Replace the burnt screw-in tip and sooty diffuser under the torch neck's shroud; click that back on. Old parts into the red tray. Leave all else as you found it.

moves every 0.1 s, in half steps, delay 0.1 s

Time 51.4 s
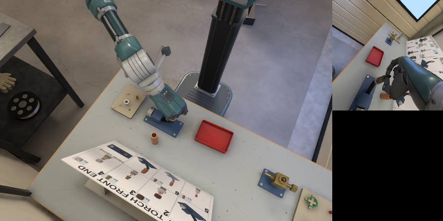C565 R505678329500600500589500455000t518535606i521554609m506545563r490543556l478542551e447611408

R504500505500400500500e543538441
R504500505500394500500
R502500503500392500500e569512422
R502500503500390500500
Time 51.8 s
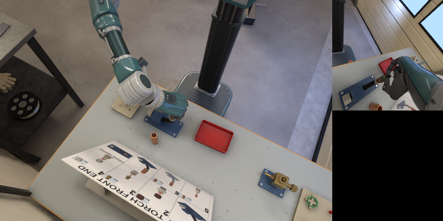C565 R505678329500600500596500526000t518535606i521554608m506545563r490543556l478542551e457617395

R501500504498390501500
R501500504498398501500e575494437
R501498502501434502500
R501498502
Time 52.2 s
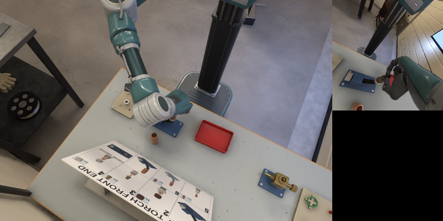C565 R505678330501600500559499581000t518535606i521554609m506545563r490543556l478542551e470616383

Rt502506497
R501500502498500501500
hold
Rt501505498i499492496
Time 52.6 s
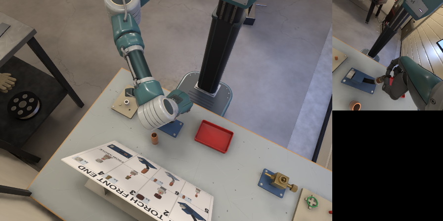C565 R505678330501600500557500582000t518534606i521554608m506545563r490543556l478542551e471616383

R500500500501504502500t500502499i499498499
R500500500500506500500t500499500i501500500
R502500499498510501500i502501500
R503500500498518501500t500498500i501502500
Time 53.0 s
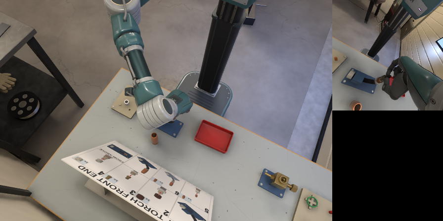C565 R505678330500600500561500580002t518534606i521556609m506545563r490543556l478542551e470616383

R503500500500552500500t500497500i501502500
R503500500500586500500t500494501i500507499m500499502r500499501l500499501e442506546
R500498500500606500500t499497500i498507499m500499505r500497503l500500503
R501496502500612500500t499500500i498505499m500498507r500498506l500499504e425494573
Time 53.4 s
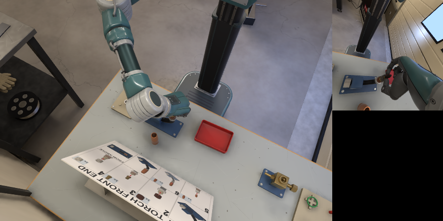C565 R505678329499600500592501539009t518529607i521562608m506544565r490541557l478541552e460617392

R503498500499612498500i498502500m500499507l501497504
R504498499499610498500i498500500m500500506r500500503l501498505e440478574
R504498499499600498500r500500502
R503498500499590498500m500500503r500500502
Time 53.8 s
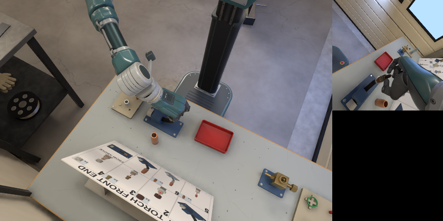C565 R504678329499600500593501464008t517530606i518563608m506543573r490540562l479539558e447612407

R503500500500580500500r500500502l500500502e486430525
R503498500500566500500m500500501r500500502
R503498500500554500500r500500502
R504502502500550500500e514436495
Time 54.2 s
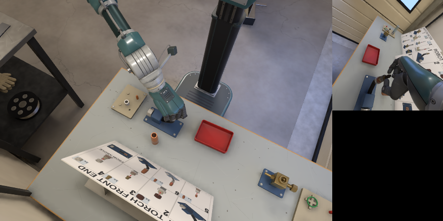C565 R504678329500600500565500424008t517531606i518563608m506543574r490540565l479539560e446599410

R502500503500550500500
R502498503500552500500
R502500503500554500500
R501500502498554501500
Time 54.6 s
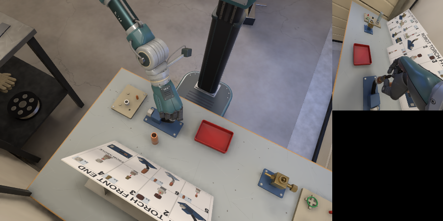C565 R504678330500600501534500406008t517531606i518563608m506543574r490540566l479539560e449591408

R502498499498556501500e498520494
R502498499500572500500
R503498500500592500500e523522461
R502500503500606500500
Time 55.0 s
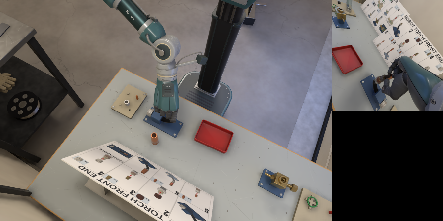C565 R504678330501600500483500401008t517531606i518563608m506543574r490540566l479539560e451596404

R504500502501610502500e553516431
R502500503501612502500
R504500505501612502500e563524431
R504500505503612500500
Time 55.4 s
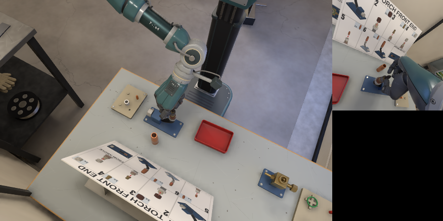C565 R504678330501600499418500443008t517531606i518563608m506543574r490540566l479539560e461600391

R505500504503610500500e564530445
R506502505504580502500
R505500504503538500500
hold
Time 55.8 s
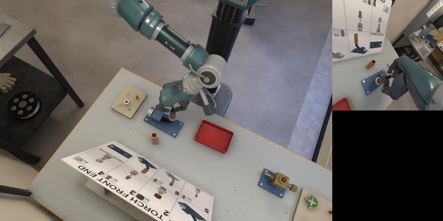C565 R504678330500600500400500495008t517531606i518563608m506543574r490540566l479539560e470604383

hold
R502500503501498502500t500501500i500499500
R503500500501496502500t500505500i501495500
hold
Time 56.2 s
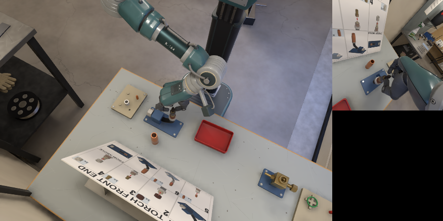C565 R504678330500600500400500494006t517532606i518562608m506543574r490540566l479539560e470604383

R503500500500496500500i500495500
Rt500498500i500495500
R501500502500496500500i500495500
R501500502500496500500i501495500
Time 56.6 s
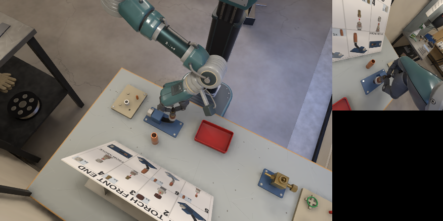C565 R504678330500600500400500492002t517532607i518556608m506543574r490540566l479539560e470604383

R503498500500494500500t500500499i500499499
R503498500500488500500t501504498i501497497m500500499r500500499l500500499
R503500500500478500500t501505498i501497497m500500497r500500497l501500497
R503500500500448500500t500503499
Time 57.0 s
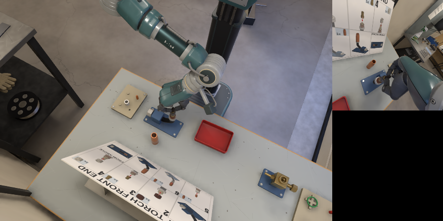C565 R504678330500600500402500483001t518533606i519555607m507543573r490540565l479539559e469604384

R502498499497414500500t500503499m500500497r500500497e455472541
R502498499497394500500m500500497r500500497l500500497
R502498499500390500500i500495498m500500497e438480564
R503498498500392500500t500504498m500500497r500500497e440486567
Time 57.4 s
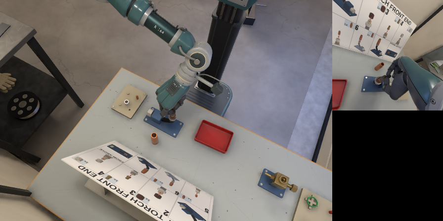C565 R504678330500600500435500424000t518534606i519555608m507543569r490540561l479539555e458599395

R504500499500392500500i501494497m500500497r500501497l501501498
R504500499499394498500t499505497i501493496m500500497l501501498e456488562
R506500501499398498500t500506497i502492496m500500497r500501498l500501498
R506500501499416498500m500500497l500501498e489470528
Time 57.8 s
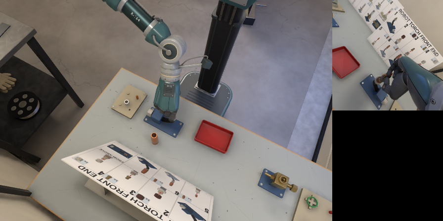C565 R504678329499600500505500400000t518535606i519555608m507543565r491541558l479540553e449595407

R504500502500438497500m500501498r499501499e506458508
R505502504502452499500t499506497r499501499l500501499
R505502504500454500500
R504500502500454500500e494512505
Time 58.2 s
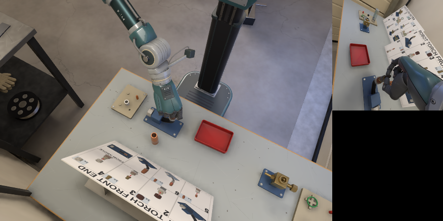C565 R504678329499600500544500410000t517535606i520555608m507544563r490542557l478541551e451588407

R504500502502452499500i500492495m500501499r500502499e474562515
R504500502502448499500e467596517
R504498502499446498500e477602509
R504498502499442498500e487602502
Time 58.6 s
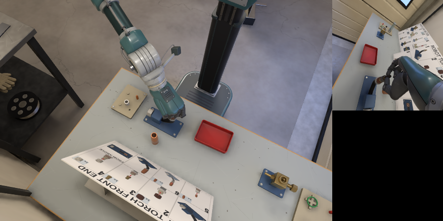C565 R504678329500600500573500431000t517535606i519555608m507545563r490543556l478541551e446603410

R504498502500426500500e506604485
R504498502500408500500
R504498502500396500500
R504498502498390501500e558520424
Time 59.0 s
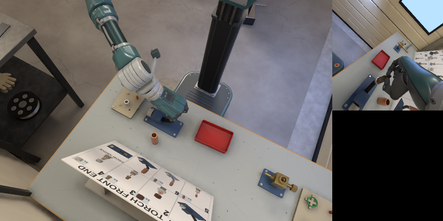C565 R505678329500600500599500485000t517535606i519555608m507545562r490543556l478541551e450619403

R502498503498390501500
R502498503500390500500e577494418
R502498503500390500500
R502498503500394503500e580486433
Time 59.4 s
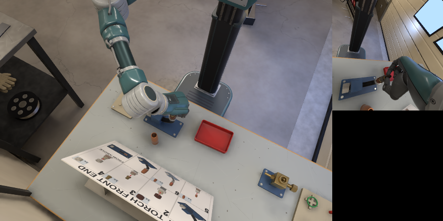C565 R505678330501600500580499560000t517535606i519555608m507545562r490543556l478541551e464619388

R501498502500430503500
R501498502500470503500
hold
hold
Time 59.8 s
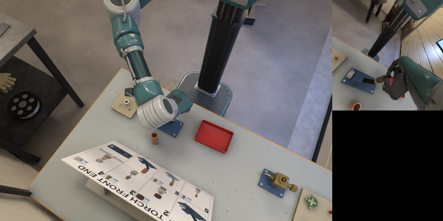C565 R505678330501600500557500582000t517535606i519555608m507545562r490543556l478541551e470618383

R501500502501504502500t501504498i501493496
R503500500501506502500t500502499i500497498
R502500499498510501500t500499500i500501500
R502500499498518501500
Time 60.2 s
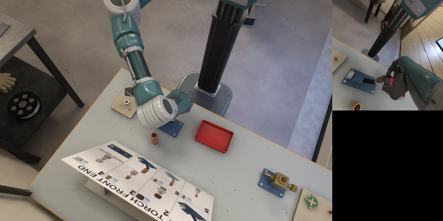C565 R505678330500600500560500580001t518534606i519556608m507545562r490543556l478541551e470618383

R503500500500552500500t500498500i500502500e466502525
R503500500500586500500t500497500i500502500
R500498500500606500500t500494500i500506500m500500501r500499501l500500501e426502565
R500498500500612500500t500496500i499506499m500499505r500498503
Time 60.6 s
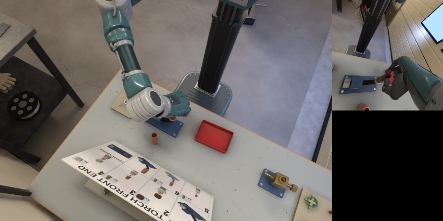C565 R505678329499600500592500539006t518531606i519559608m507545563r490543556l478541551e460619392

R501498502500612500500t500499500m500498507r500497504l501498505e429488580
R503498500500610500500t500502500m500498507r500498506l500499503
R503498500499600498500m500500506l501497504e453470565
R503498500499590498500m500500505l501498503
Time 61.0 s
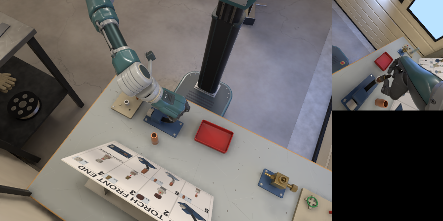C565 R504678329499600501593501464008t518530606i518563607m507543571r490540562l478540555e447614407

R503500500498580501500r500500502l501499503
R503502500498570501500r500500502e495430514
R503500500500560500500r500500502
R503498500500556500500r500500502l500500501e514426495
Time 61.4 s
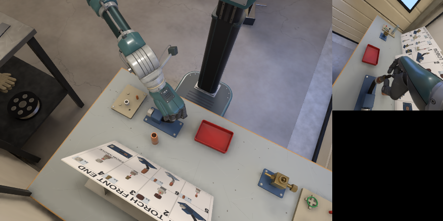C565 R504678329499600500564501423008t518531606i518564607m507543574r490540565l479539558e446601410

R502498503500556500500
R502498503500558500500
R501500502500560500500l500501501
R500500500500560500500
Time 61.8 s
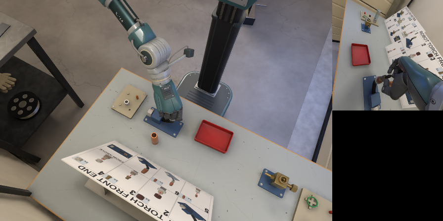C565 R504678330500600501528501404008t518531606i518564607m507543574r490540566l479539559e448595409

R501500502500570500500
R503498500498590501500e520520463
R504498502498606501500
R504498502498610501500e552512432
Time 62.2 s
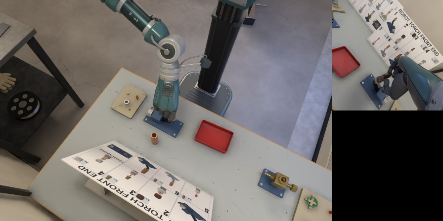C565 R504678330501600500468500405008t518531606i518564607m507543574r490540566l479539560e451599402

R502500503501612502500
R502500503501612502500
R504500505503612500500e566526434
R504500505503612500500
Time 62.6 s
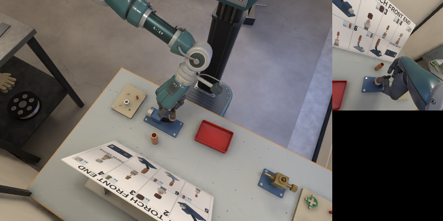C565 R504678330501600499410500457008t518531606i518564607m507543574r490540566l479539560e463604389

R505500504503588500500
R505502504503544500500
hold
R502498503501502502500
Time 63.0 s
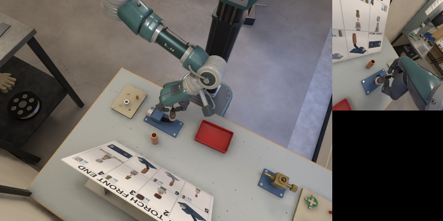C565 R504678330500600500400500495008t518531606i518564607m507543574r490540566l479539560e469608383

hold
hold
R503500500500498500500t500505500i500495500
R503502500500496500500
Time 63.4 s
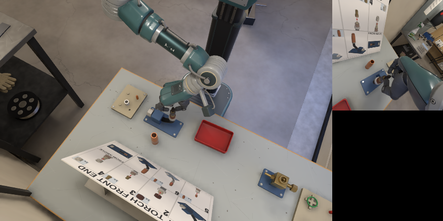C565 R504678330500600500400500495007t518531606i518563607m507543574r490540566l479539560e470608383

hold
R503500500500496500500t500498500i501495500
Rt500497500i501495500
R501500502500496500500
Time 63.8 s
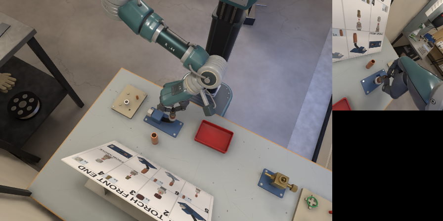C565 R504678330500600500400500492003t517532606i519556608m507543574r490540566l479539560e469608383

R501500502500496500500i500495500
R503498500500494500500t500501500i500499500
R504498502500490500500t500504498i500498498m500500499r500500498l500500498
R504498502500478500500m500500497r500500497
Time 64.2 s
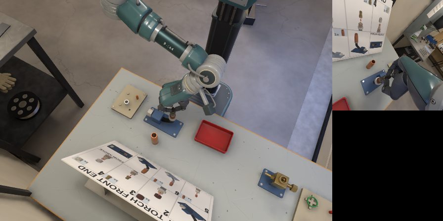C565 R504678330500600500401500488002t517532606i519554608m507543574r490540566l479539560e468607384

R503500500500446500500t500504499i500497498l501500497e474478522
R502498499500414500500i501496498m500500497r500500497
R502498499500396500500t500502500m500500497r500500497l501501498e440468557
R502500499499390498500t500502499i501495498m500500497l500500498
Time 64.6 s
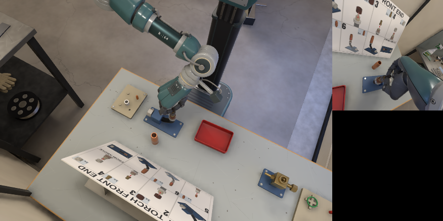C565 R504678330500600501421500439000t518534606i519555608m507543570r490540562l479540556e460602391

R503498498499390498500t500503498i501494497m500500497r500500497l500500498e438484571
R504498499497392500500t500504498m500500497l500500498
R504500499498394501500i501493496m500500497r500501497l500501498e456484562
R506500501500398500500t500506497i502492495m500500497l500501498
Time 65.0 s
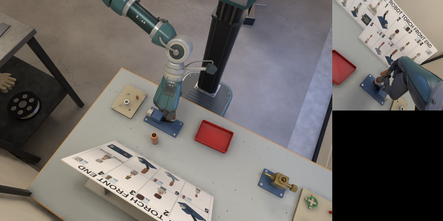C565 R504678329499600500487500401000t518534606i519555608m507543566r490540559l479540554e449599405

R506500501500416497500r500501498l500501498e490462527
R504500502500436497500m500501498r500501498l500501498
R505502504502448499500i500492496
R505500504500452500500
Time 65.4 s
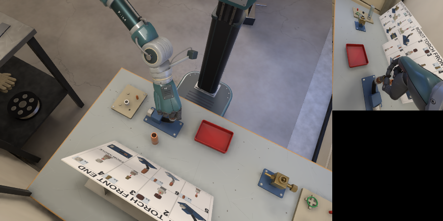C565 R504678329499600500538501407000t518534606i520555608m507544564r490541557l478541551e449592408

R504500502499450498500t500505497m500501499r499502499e492524503
R504500502500448497500e478570511
R504500502502446499500
R504500502500444500500
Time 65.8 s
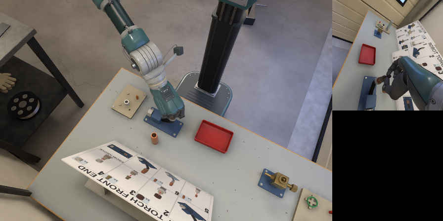C565 R504678329500600500568500427001t518535606i519555609m507545563r490543556l478542551e446601410

R504500502500434500500
R504498502500422500500
R504500502500410500500
R502500503500400500500i502491494e543540443
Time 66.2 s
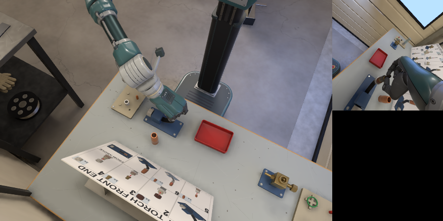C565 R505678329500600500596500472000t518535606i519555609m507545563r490543556l478542551e448614405

R504500505499394498500
R502500503500390500500e570514423
R502498503498390501500
R501498504498390501500e579496429
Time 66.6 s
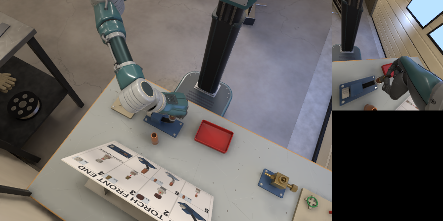C565 R505678330501600500588500547000t518535606i519555608m507545563r490543556l478542551e461617390

R501498504498400501500
R500496503500438503500
R501494502t499504498i501493495
R501490502t499505498i502492495
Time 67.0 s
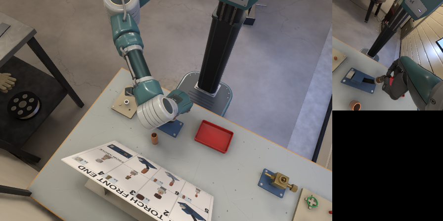C565 R505678330501600500557500582000t518535606i519555608m507545563r490543556l478542551e470617383

R501488502501500502500i502491494
hold
Rt500505497
hold
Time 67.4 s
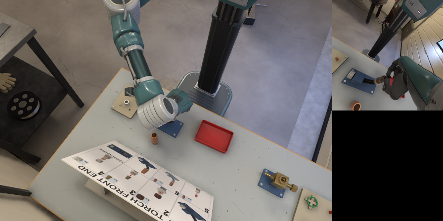C565 R505677330500600501557499582001t517534607i519555608m507545563r490543556l478542551e471616383

hold
R503498498498504501500
R503502498
R503504498498506501500
R503504498500506500500i501492495
